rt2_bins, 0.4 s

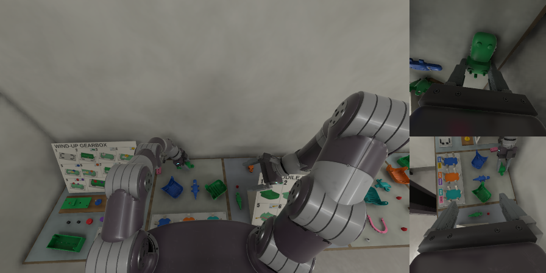R 317 -195 290, 13 67 -73, 99 -1 17, 94. L 541 85 20, 0 -42 -91, 100 -2 0, 50. Base. Head -2 49. Camera 21 -4 895, 65 -2 -76, -4 -100 0

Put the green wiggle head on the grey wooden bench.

0 128 128 128 128 128 128 0 122 129 152 128 128 133 147 128 128 128 128 128
